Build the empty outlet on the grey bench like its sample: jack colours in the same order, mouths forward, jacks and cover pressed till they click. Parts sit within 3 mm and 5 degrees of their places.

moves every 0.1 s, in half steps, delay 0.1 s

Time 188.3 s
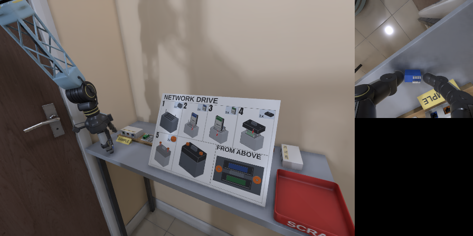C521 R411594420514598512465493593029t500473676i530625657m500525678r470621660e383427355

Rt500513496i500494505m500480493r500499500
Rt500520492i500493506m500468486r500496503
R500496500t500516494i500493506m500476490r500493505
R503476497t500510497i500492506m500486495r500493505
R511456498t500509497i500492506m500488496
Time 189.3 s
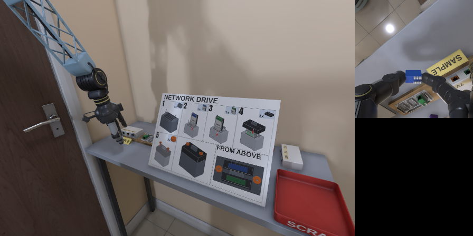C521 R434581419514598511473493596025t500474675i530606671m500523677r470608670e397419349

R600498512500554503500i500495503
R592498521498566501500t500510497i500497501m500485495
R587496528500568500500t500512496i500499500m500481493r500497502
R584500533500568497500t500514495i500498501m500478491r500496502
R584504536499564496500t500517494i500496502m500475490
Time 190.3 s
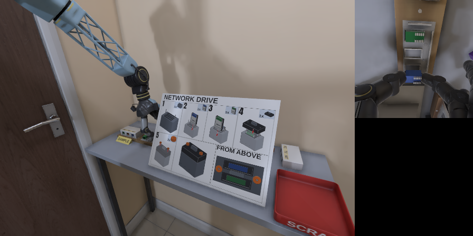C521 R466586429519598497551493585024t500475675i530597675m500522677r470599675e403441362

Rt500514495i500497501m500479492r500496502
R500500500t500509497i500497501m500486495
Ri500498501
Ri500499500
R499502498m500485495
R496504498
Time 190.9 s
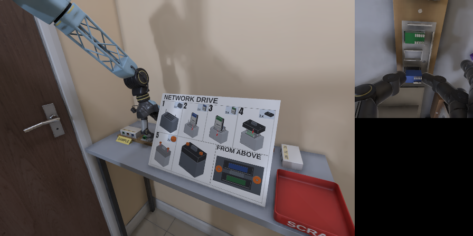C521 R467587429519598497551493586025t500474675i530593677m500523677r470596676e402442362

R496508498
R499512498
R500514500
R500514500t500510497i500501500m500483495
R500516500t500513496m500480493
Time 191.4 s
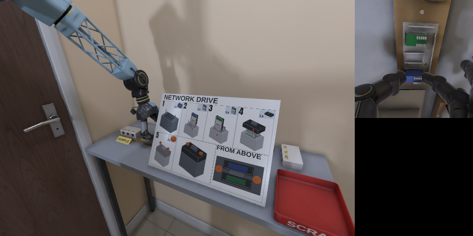C521 R466589429519598497551493586025t500474675i530593677m500523677r470595676e402443363

R502520499t500515495m500476491
R502522499t500517494m500473489
R502524499t500519493m500470488
Rt500521492m500467486
hold
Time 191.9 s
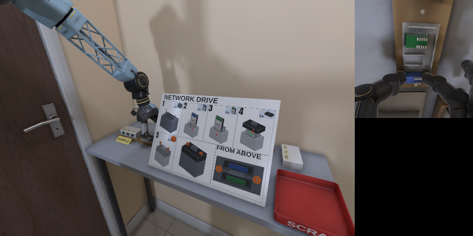C521 R466591429519598497551492586024t500475674i530594676m500523677r470595676e403444363

R500508500
R500498500
R500496500
Re496500501
Rt500516495i500499500m500474490r500499500
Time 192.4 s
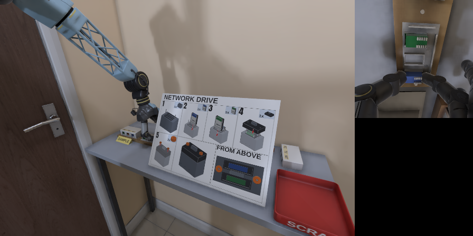C521 R466590429519598497551493586024t500475675i530594677m500523677r470595676e402444363

Rt500510497i500497501m500483494r500498501
Rt500509497i500498501m500485495r500498500
Rt500509497i500501500
R499500498t500505499i500501500m500492498r500500499
R499502498t500501500m500499500r500502500
R500504500t500499500m500500499
Rm500500499
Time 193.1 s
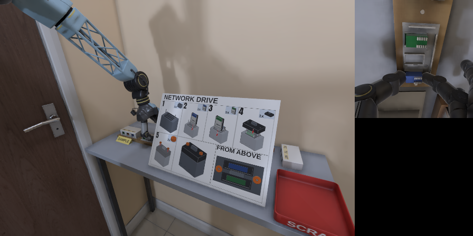C521 R466590429519598497551493586027t500474675i530594677m500525678r470595676e402444363

R502490499500502500500t500499500m500500499r500499500
R503466497501508502500t500499500m500501500
R509432495501516502500t500495500i500502499m500505501r500502499
R515404493502522499500t500494500i500516492m500506501r500516491
R518390493503526500500i500523487r500520489
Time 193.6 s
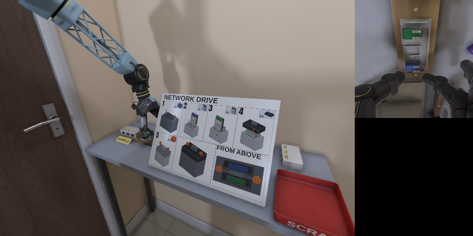C521 R468574428519598496562491578037t500469675i530602674m500529678r470602673e401436360

R519386492503528503500i500522486m500503500r500519489e492444470
R525388489504528505500t500498500i500515488r500516489e500448469
R526390488502528506500i500508493r500511491e508448467
R531390484504528507500i500507494e514450467
R536392480504528507500i500505496r500504496
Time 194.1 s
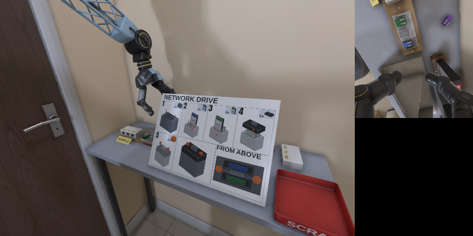C521 R475543424513599497581492558042t500466675i530622659m500531678r470620661e401420350

R542398475504528507500r500505496
R552406466504530507500r500503497
R567424458505534506500r500505496
R587448454507536505500
R598470458507536505500
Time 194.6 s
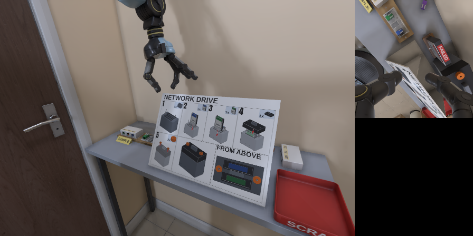C521 R490524415507600499594494533042t500466675i530624657m500531678r470624657e409410341

R606486464505538503500
R610496469507540502500e556524507
R610504471508540501500
R610510474508538501500
R611516473508538501500
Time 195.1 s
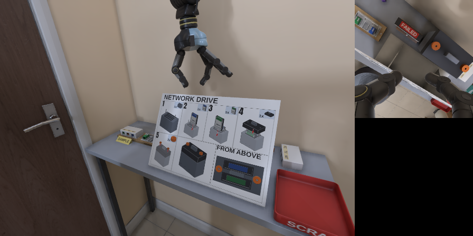C521 R523523406505600504600495493042t500466675i530624657m500531678r470625657e427417342

R608522473509540498500
R606528472509540498500
R604534471509538498500e564548503
R604538468509538498500e561550500
R602540468510540497500e563548496
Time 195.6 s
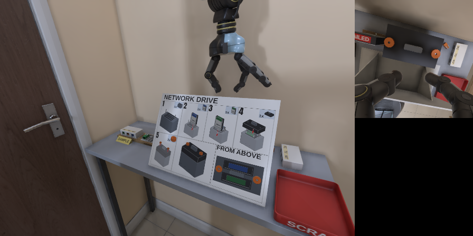C521 R549531399507599508591496460042t500466675i530624657m500531678r470625657e446430343

R600540469511540498500e567552492
R599546471511540498500
R597554472510542499500
R588564474509542498500
R580574479510542497500
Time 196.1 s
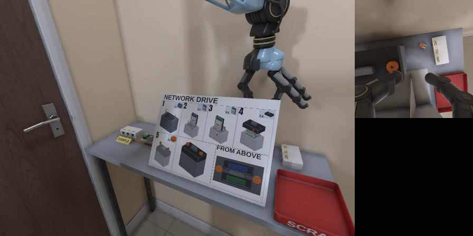C521 R578547391512599512566501425042t500466675i530624657m500531678r470625657e465447340

R566586485509542495500
R553598491508542493500
R537606500506538489500
R521610506504536486500e489572530
R506598510502530487500e479568534
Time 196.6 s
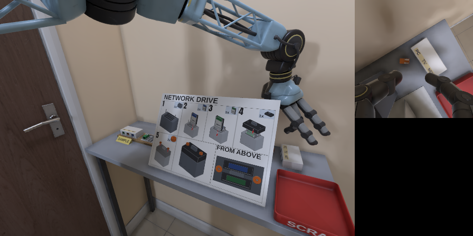C521 R590574389523597511534503406042t500466675i530624657m500531678r470625657e472468342

R501574510501522489500e481550527
R498544507501512492500
R498518504500504494500
R498504501
hold
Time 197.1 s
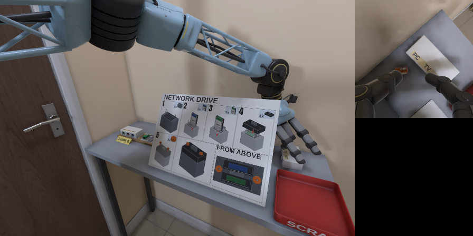C521 R590583391528596509527502404042t500466675i530624657m500531678r470625657e470475346

hold
hold
hold
R498498501
hold
hold
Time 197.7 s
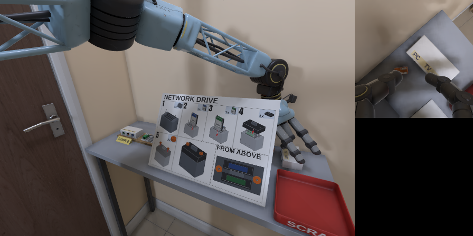C521 R590582391528595510527502404042t500466675i530624657m500531678r470625657e469475346

hold
Rt500483501i500502498m500494502r500501498
hold
Rt500485500m500494501
Rm500491499r500501500
Rm500490499r500499502
Rm500491499r500499501
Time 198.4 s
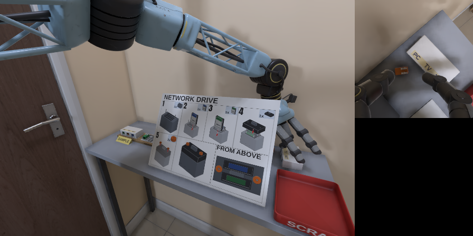C521 R590582391528595510527502404049t500450676i530626655m500523679r470627655e469475346

Rm500493499r500499500
Rr500502498
hold
Rr500505496
Rr500504496
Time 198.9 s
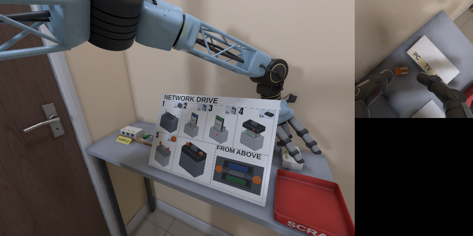C521 R590582391528595510527502404042t500450676i530626655m500515678r470625656e469475346

Rr500502498
Rr500500499
Rr500499501
hold
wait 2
R499508508
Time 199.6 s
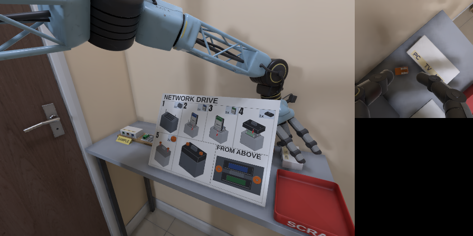C521 R590582391528595510527502404042t500450676i530626655m500515678r470626656e469475346

R500518518500502503500
R500524516
R501524507
R500526503
R500532503
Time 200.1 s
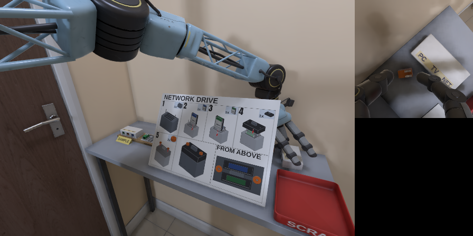C521 R589589394527596509526502404042t500450676i530626655m500515678r470626656e471482345

R501530502
R500520503
R498508504
R498504504
hold
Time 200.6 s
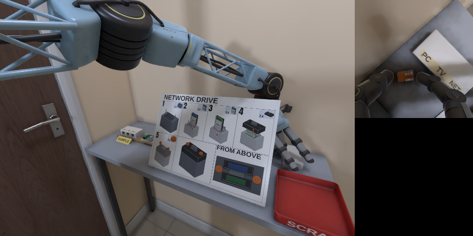C521 R589593395527596509526502404041t500450676i530626655m500514678r470626656e472485345

hold
Rt500512500m500494499
Rt500516500
hold
hold
Rt500511499m500495498
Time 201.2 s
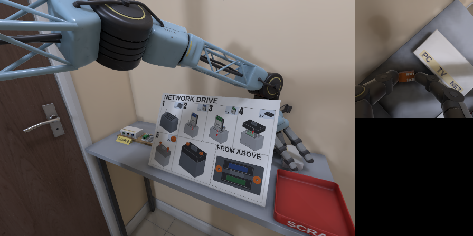C521 R589593395527596509526502404028t500461676i530626655m500512678r470626656e472485345

Rt500514498m500491496
Rt500517498m500488495
Rt500518497m500484493
Rt500518496m500484493
Rt500517495
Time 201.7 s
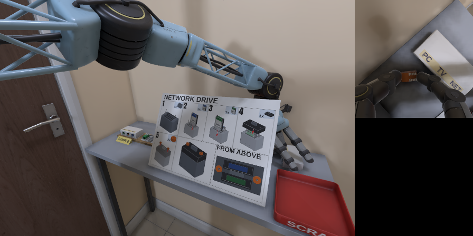C521 R589593395527596509526502404025t500466677i530626655m500515679r470626656e472485345

hold
hold
R500484497501498502500
R502460496503496500500
R502426496506492500500
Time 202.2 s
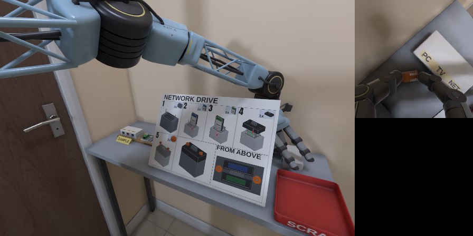C521 R590587394527596511529503404025t500468676i530626655m500516679r470626656e472481345

R497402497507488502500
R493390498506488500500e480414496
R484388503504486499500
R472392514500484497500
R463394516496482495500
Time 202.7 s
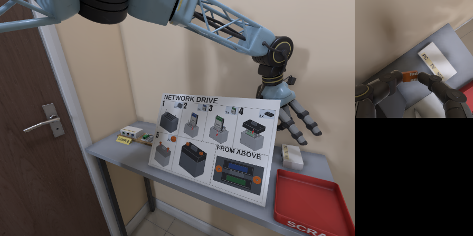C521 R585558396526595519542506409025t500468676i530626655m500516679r470626656e466458344

R449404520492480494500
R437410522489478494500
R426418524486476493500e423438518
R417426524485476495500e416444519
R407438524486478496500
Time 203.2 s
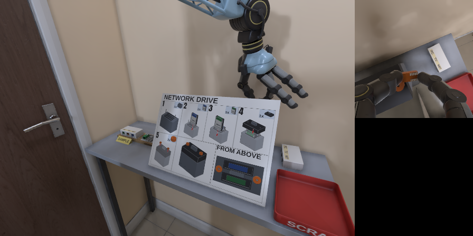C521 R566535402529595515560494420025t500468676i530626655m500516679r470626656e447438347

R402448518489482496500
R397458512490484498500
R394464509493486501500
R392468509496486501500
R390474505498488501500e414446487
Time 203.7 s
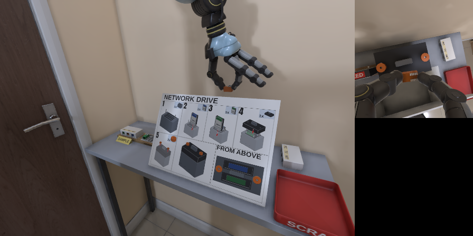C521 R537525404529595515571490431025t500468676i530626655m500516679r470626656e424420346

R389478503498490501500
R388482504498490501500
R389486503498488501500
R391490502498488501500
R389498503498490501500
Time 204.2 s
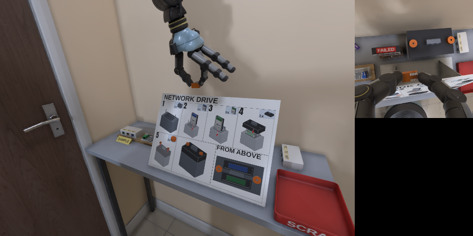C521 R510521405527595518578490438025t500468676i530626655m500516679r470626656e402406339

R389508503498490501500
R392522506499490498500
R394534509497490497500e434494491
R397546509496490498500e436504499
R401554511496490498500
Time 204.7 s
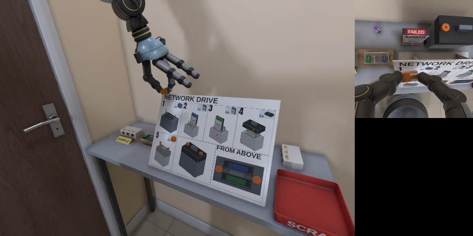C521 R478530407527594519584487447025t500468676i530626655m500516679r470626656e384401334

R405558513497490497500
R407560514497488497500
R407562514497488497500
R411566513499490496500
R414570513497488497500
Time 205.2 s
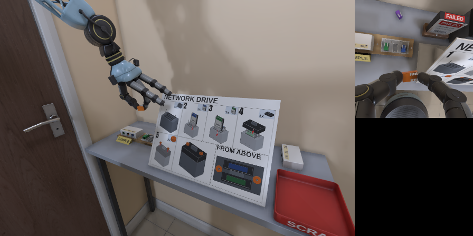C521 R455545410528594520588483455025t500468676i530626655m500517679r470626656e371406336

R417572514497488497500
R424578516498486501500
R434586515500486506500e504532529
R452596512501486510500e531534536
R468602509502486514500e565532542
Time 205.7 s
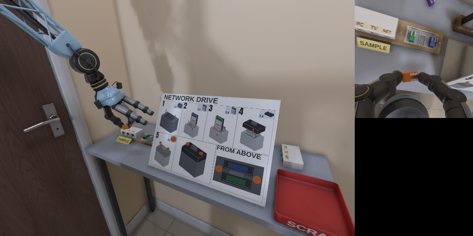C521 R434571414522595522594485468025t500468676i530626655m500517679r470626656e367416344

R484594503504488517500e594524538
R497584497506490519500e612520533
R502574496507492518500e622518525
R505560496506494516500e624514515
R506542495503496513500e610510505
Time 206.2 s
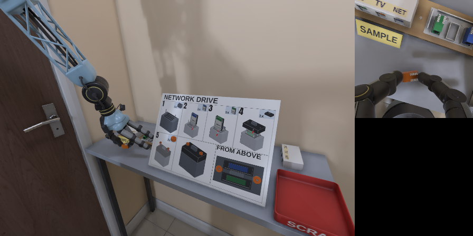C521 R433592414507596526597500475025t500468676i530626655m500517679r470626656e393423352

R504518499e568502499
R503504500503498503500e530498498
Re513500500
hold
hold
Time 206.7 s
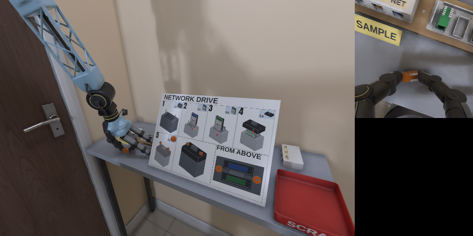C521 R433593414505596528597502476025t500468676i530626655m500516679r470626656e401423352

Rt500489500m500509500
Rt500482499m500507499
Rt500480499m500507499
Rt500487499m500509499
Rt500501500m500511500
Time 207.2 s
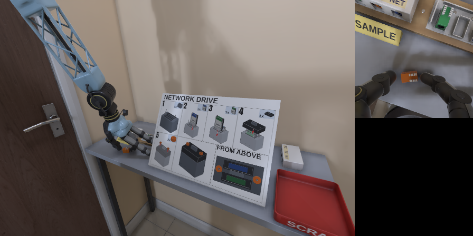C521 R433594414505596528597502476052t500450675i530626655m500525677r470626656e402424352

Rt500507501m500512501
Rt500509501m500511501
hold
hold
R497500503494496500500
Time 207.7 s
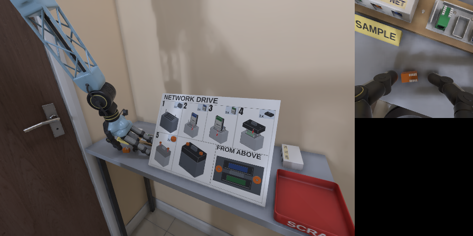C521 R433594414505596528597502476056t500458676i530626655m500537678r470626656e402423352

R495500504486494499500e413526519
R494500505482492497500
R497500505478490496500
R497498505475488495500
R494500505474488494500
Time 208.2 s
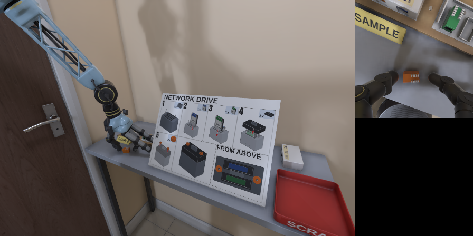C521 R432593415505599509599496486055t500459676i530626655m500538678r470626656e378433358

R497500505475488495500
R500500503485492497500
hold
R500500500
hold
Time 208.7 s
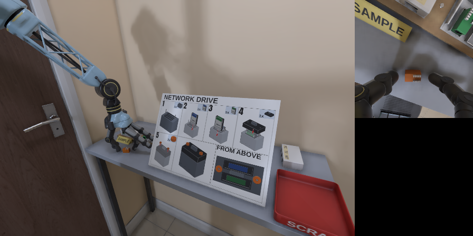C521 R431593415507600500599493491055t500459676i530626655m500538678r470626656e371440360

Rt500501500i500498502m500499500r500499501
Rt500505500m500495500
Rt500508500m500492500
R500500500t500511500m500489500
Rt500512500m500489500
R500502500t500512500m500489500
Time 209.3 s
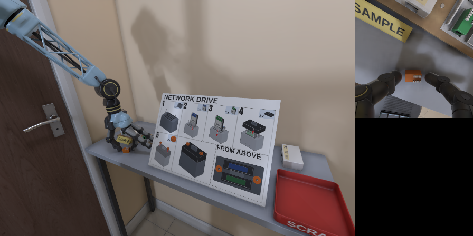C521 R431594415507600500599493491036t500468676i530624657m500528678r470625657e371440360

Rt500505499i500499501m500493498r500498501
R500500500t500512496i500494505m500482493r500495504
Rt500519492i500493506m500470486r500493506
Rt500523491i500492506m500467485r500492506
Ri500492506r500492506
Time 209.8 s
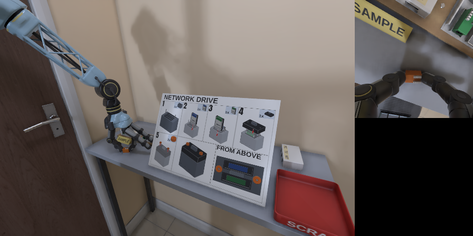C521 R431594415507600500599493491024t500474675i530618662m500522677r470619662e371440360

R502484499498490501500i500492506r500492506
R503464500498474501500i500492505r500492505
R524452503500454500500i500492505r500492505
R555450508498436501500i500492505r500492505
R578466520498428501500i500492505r500492505
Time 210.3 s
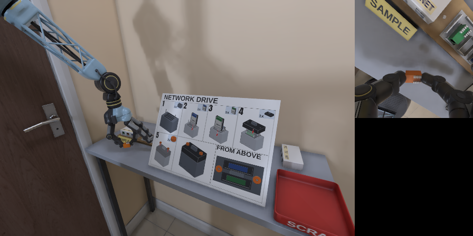C521 R437585416507600501597493524024t500474675i530606670m500522677r470607670e379432357

R587490533500426503500i500492505r500492505
R580504550501426502500i500493504r500491504
R572506565500426500500
R552504561502438499500
R533502548503456500500r500498501
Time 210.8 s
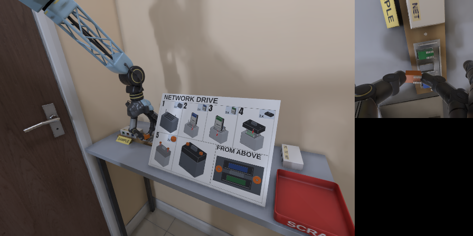C521 R457584431504600505557494582024t500474675i530598675m500522677r470595675e404436359

R518506527503476500500
R506516510
R498516501e495512507
hold
hold
